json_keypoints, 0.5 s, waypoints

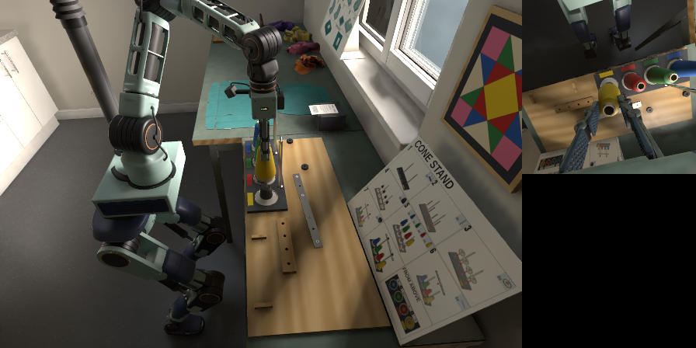R 384 -45 229, -1 0 -100, 0 100 0, 40. Base. Camera 352 -696 727, 2 74 -67, 100 -6 -3
{"arm": {"points": [385.1, -44.9, 348.6, 384.4, -75.2, 228.7, 384.5, -15.4, 228.5]}, "base": [0.0, 0.0, 0.000]}

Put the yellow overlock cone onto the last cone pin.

{"arm": {"points": [385.7, -44.4, 308.5, 385.0, -69.8, 188.6, 385.1, -19.5, 188.5]}, "base": [0.0, 0.1, 0.000]}
